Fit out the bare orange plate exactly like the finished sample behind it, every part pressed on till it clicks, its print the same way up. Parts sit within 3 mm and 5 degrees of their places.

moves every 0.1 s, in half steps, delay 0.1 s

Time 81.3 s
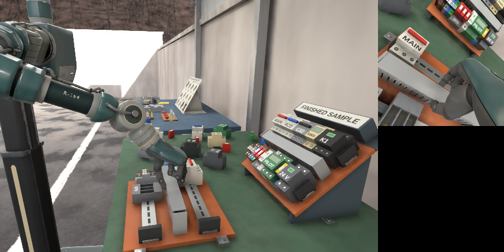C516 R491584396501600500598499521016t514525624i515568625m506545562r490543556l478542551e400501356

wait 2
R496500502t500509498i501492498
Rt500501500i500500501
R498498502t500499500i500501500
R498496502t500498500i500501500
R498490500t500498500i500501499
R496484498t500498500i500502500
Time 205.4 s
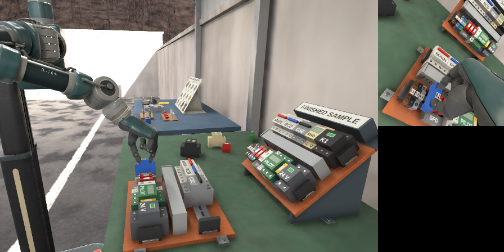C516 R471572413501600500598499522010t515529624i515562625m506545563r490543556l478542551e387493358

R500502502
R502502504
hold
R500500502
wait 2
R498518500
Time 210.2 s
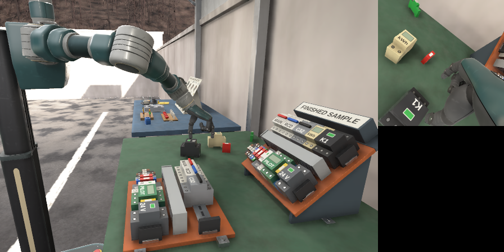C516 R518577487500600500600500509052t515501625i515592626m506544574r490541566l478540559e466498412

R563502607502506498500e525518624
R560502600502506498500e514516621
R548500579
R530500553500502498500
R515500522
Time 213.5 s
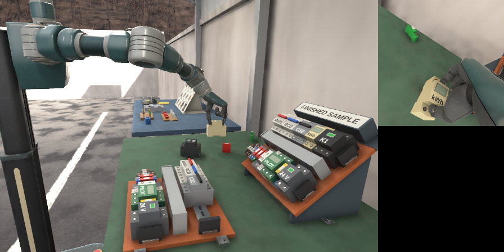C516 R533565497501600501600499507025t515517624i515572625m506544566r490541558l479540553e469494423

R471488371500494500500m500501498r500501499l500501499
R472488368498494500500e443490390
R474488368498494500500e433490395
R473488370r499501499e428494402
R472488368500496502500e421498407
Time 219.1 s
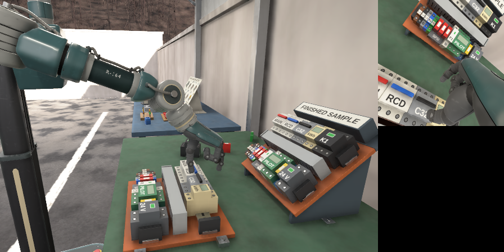C516 R515571400501600501599499516043t515506625i515585626m506544568r490541560l478540554e420493364

R535476631500512500500m500499504r500499505l501499503
R535476629500512500500r500500502
R535474627500512500500m500500501l501500502
R532476619500512500500m500500501
R529482609500510500500
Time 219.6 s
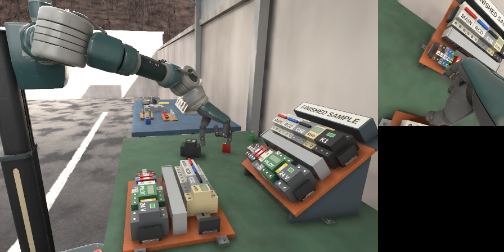C516 R525565434501600501600499505045t515505625i515588625m506543573r490540566l479539558e441493377

R525500594500508500500
R522520586500508498500e563480575
R525536596500510498500e565484593
R531542611500510498500e565508609
R532552621500510500500e558530620
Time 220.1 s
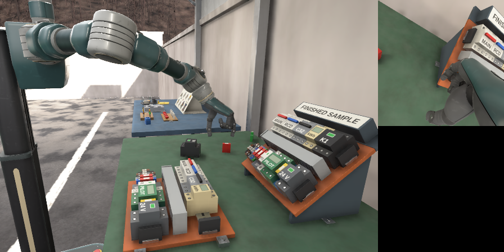C516 R533566460501600501600499496045t515505625i515588625m506543574r490540566l479539559e459491398

R534550621500512500500
R532548617500512500500
R527546610500510498500
R520534584500508498500
R513522557500506498500
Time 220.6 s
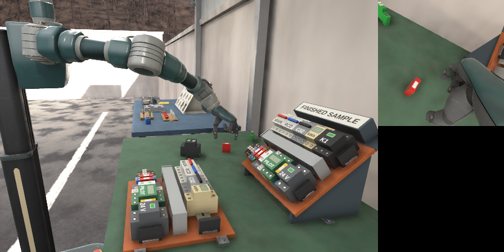C516 R542580491500600501599500487045t515505625i515588625m506543574r490540566l479539559e470501431

R505510526
R499502508
R498498500
hold
R498502500t500502500i500497500
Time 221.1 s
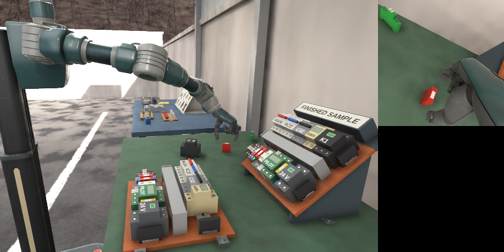C516 R544583498501600501599500484045t515505625i515588625m506543574r490540566l479539559e471505440

R500518500502500500500t500507500i500492500
R502534498502498500500t500511500i500488500e498518514
R502534498t500510500i500488500
R500524500t500510500i500488500
R496512500t500509500i500495500
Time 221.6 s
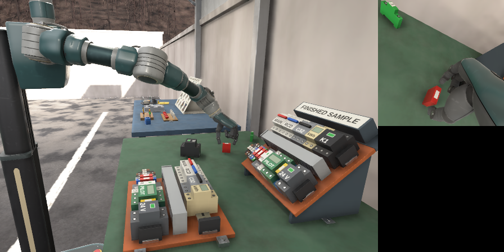C516 R545589498500600502599500485030t515515625i515576626m506543574r490540566l479539559e470507442

Rt500509500i500495500
Rt500501499i500495499
Rt501506498i501488497m500500498r500500498l500501498
Rt501513496i502482495m500500497r500500497l501500497
R496496500t501516497m500500497l501500497
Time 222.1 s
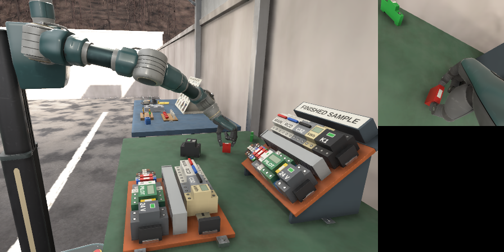C516 R545591498501600502599500485020t515521624i515568625m507543574r490540565l479539559e470508442

R492476497t501517496i502484496m500500497r500500497l501500497
R483452490500498500500m500500497r500500497
R456438471500496500500m500500497l500500498
R429438448500494500500m500500497r500500497l500500498e494450400
R413438432500492500500e485448387
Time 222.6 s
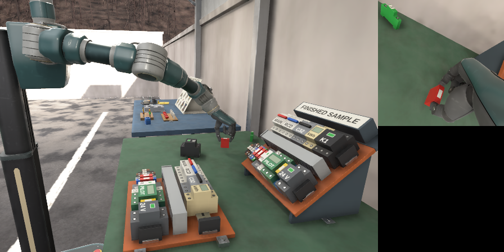C516 R541583496501600502599499486019t515522624i515567625m507544569r490540561l479539554e470503434

R407440426500490502500i502483495m500500497r500501497l500501498e472458384
R406458420500490502500e460472384
R408476416500490500500m500500497r500501498l500501499e450480387
R406492406498488502500e438490386
R408494400498488502500e424496384
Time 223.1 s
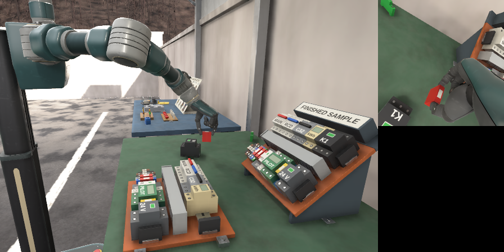C516 R519571475502600502600498494019t515522624i515567625m507544564r490541557l478540552e462493403

R409496394498488502500m500502499r500501499l500501499e410496384
R411496392500488500500e394498390
R418496389500488500500
R422496386500488502500
R430496381500488502500
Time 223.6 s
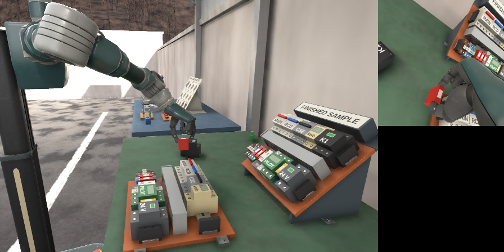C516 R496569447502600501600498505020t515522624i515567625m507545563r490542556l478541551e437492374

R435494379500488500500
R439494376500488500500
R445494378498488500500e347496470
R454496383498490500500e371488485
R461496394500490500500
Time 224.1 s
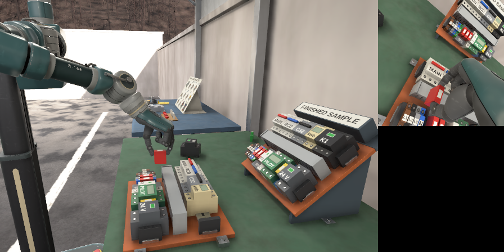C516 R480568415501600501599499516020t515522624i515567625m507545563r490542556l478541551e396493358

R475504422
R487508457498496500500
R496508484
hold
hold
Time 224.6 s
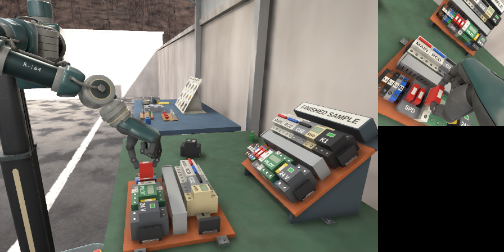C516 R475569397501600501598498521020t515522624i515567625m507545563r490542556l478541551e382488358

hold
hold
hold
R498502504
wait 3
R500510502
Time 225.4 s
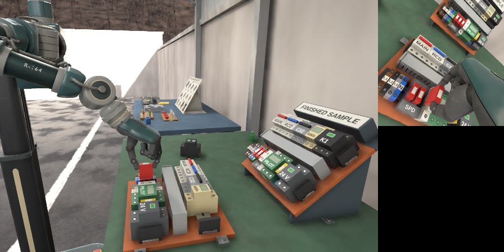C516 R474570397501600501598499521020t515522624i515567625m507545563r490542556l478541551e382488358

R498522504
R498528504
R498528504
R498528504t500516497i503483495r499501500l500501500
R498526504502500500500
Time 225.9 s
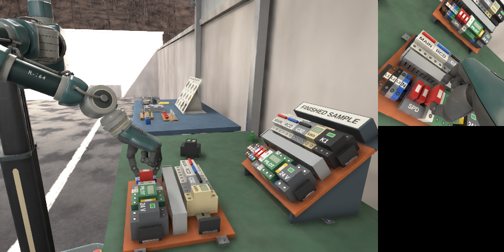C516 R474576397501600501598499521020t515522624i515567625m507545563r490542556l478541551e384489358

R498524502e510512499
R498520502
R498518502
R500514502
R498510502
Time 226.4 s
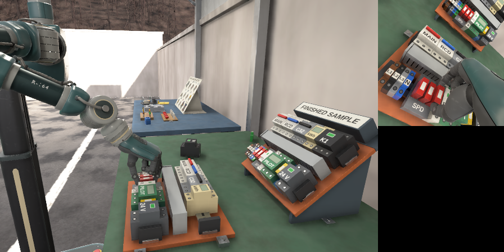C516 R474581398502600502598498522020t513521624i515567625m507545563r489543556l478542551e386492358

R498508502
hold
hold
R500502502
R500494502
R500490502
